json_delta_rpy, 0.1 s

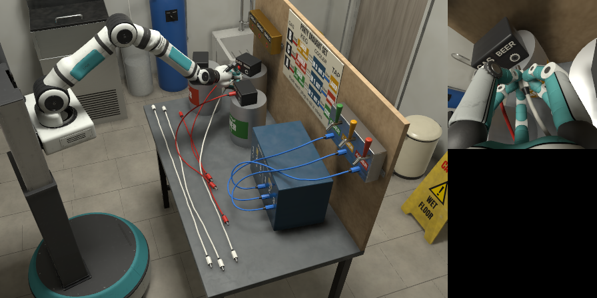R 872 -40 255, 90 17 -41, -39 -10 -91, 14, tips 0 -14 142, 13 -4 141, 11 12 142, -11 11 142, -12 -4 141. Base. Camera -143 -1522 1452, 39 62 -68, 85 -53 0

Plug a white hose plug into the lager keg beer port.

{"arm": {"grip": 0.06}}
